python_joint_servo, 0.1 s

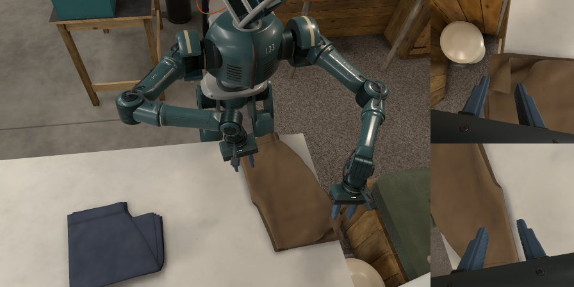R joints 100 41 -92 111 -86 76 73, 444 -99 174, 15 21 -97, -2 -98 -22, 43. L joints 81 32 -84 68 -103 70 28, 639 194 77, 31 -10 -95, -17 -98 5, 38. Torso joints 351. Base. Camera 971 -303 1086, -57 11 -82, 20 98 0
right.servo_j([1.740, 0.721, -1.614, 1.945, -1.494, 1.334, 1.269])
right.gripper.move(0.043)
left.servo_j([1.417, 0.557, -1.473, 1.191, -1.805, 1.223, 0.489])
left.gripper.move(0.038)
torso.move(0.351)
base.move(0.000, 0.000, 0.000)

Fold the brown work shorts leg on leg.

left.servo_j([1.414, 0.558, -1.491, 1.221, -1.811, 1.225, 0.374])
left.gripper.move(0.035)
